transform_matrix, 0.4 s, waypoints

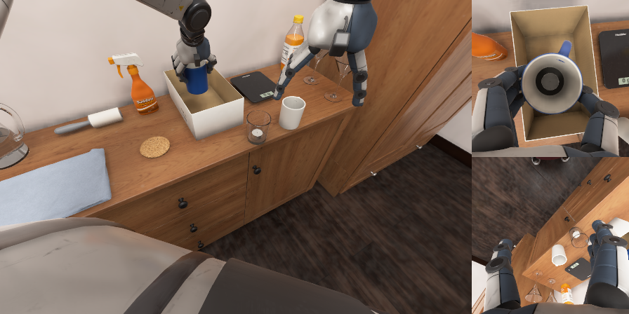R 550 -32 293, 0 0 -100, 0 100 0, 126, tips 0 -75 145, 23 74 147, 0 74 147, -23 74 147. L 758 336 179, 41 28 -87, 56 -83 0, 71, tips 0 47 145, 23 -40 146, 0 -43 147, -23 -36 147. Camera 171 22 513, 62 18 -77, 28 -96 0
right matrix: -1.000 0.000 0.000 0.550 0.000 1.000 0.000 -0.032 0.000 0.000 -1.000 0.293; gripper: 0.126; thumb: 0.000 -0.075 0.145; index: 0.023 0.074 0.147; middle: 0.000 0.074 0.147; ring: -0.023 0.074 0.147
left matrix: 0.719 0.564 0.406 0.758 0.491 -0.826 0.277 0.336 0.492 0.000 -0.871 0.179; gripper: 0.071; thumb: 0.000 0.047 0.145; index: 0.023 -0.040 0.146; middle: 0.000 -0.043 0.147; ring: -0.023 -0.036 0.147

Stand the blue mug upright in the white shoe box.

right matrix: -1.000 0.000 0.000 0.550 0.000 1.000 0.000 -0.032 0.000 0.000 -1.000 0.294
left matrix: 0.613 0.704 0.359 0.789 0.613 -0.711 0.346 0.346 0.498 0.008 -0.867 0.103; gripper: 0.057; thumb: 0.000 0.023 0.142; index: 0.023 -0.025 0.145; middle: 0.000 -0.026 0.145; ring: -0.023 -0.026 0.145
